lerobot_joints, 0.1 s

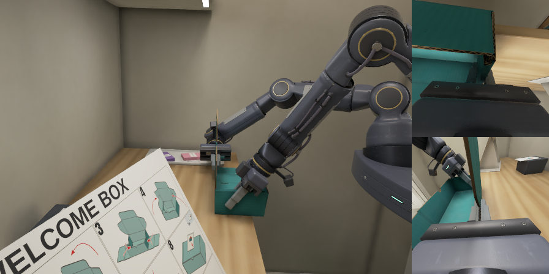R joints 36 79 13 41 39 90 54, 594 -248 865, 8 98 -19, 100 -9 -2, 3. L joints -23 67 4 92 75 -31 -68, 574 -44 837, 58 -6 -81, 9 100 -1, 13. Torso joints 551. Base. Camera 708 710 1222, -8 -96 -26, -100 7 4
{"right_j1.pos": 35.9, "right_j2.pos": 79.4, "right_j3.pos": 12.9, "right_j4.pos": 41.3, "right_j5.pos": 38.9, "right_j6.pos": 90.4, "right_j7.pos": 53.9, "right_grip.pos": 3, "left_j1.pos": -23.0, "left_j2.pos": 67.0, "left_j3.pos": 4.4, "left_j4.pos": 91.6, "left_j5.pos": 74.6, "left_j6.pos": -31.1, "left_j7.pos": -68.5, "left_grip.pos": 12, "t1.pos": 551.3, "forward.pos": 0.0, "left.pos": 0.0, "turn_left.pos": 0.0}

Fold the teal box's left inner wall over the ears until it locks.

{"right_j1.pos": 35.8, "right_j2.pos": 79.5, "right_j3.pos": 12.8, "right_j4.pos": 40.8, "right_j5.pos": 38.7, "right_j6.pos": 91.0, "right_j7.pos": 54.0, "right_grip.pos": 0, "left_j1.pos": -23.3, "left_j2.pos": 67.0, "left_j3.pos": 4.4, "left_j4.pos": 91.5, "left_j5.pos": 75.5, "left_j6.pos": -31.5, "left_j7.pos": -69.3, "left_grip.pos": 8, "t1.pos": 551.0, "forward.pos": 0.2, "left.pos": -0.1, "turn_left.pos": 0.0}
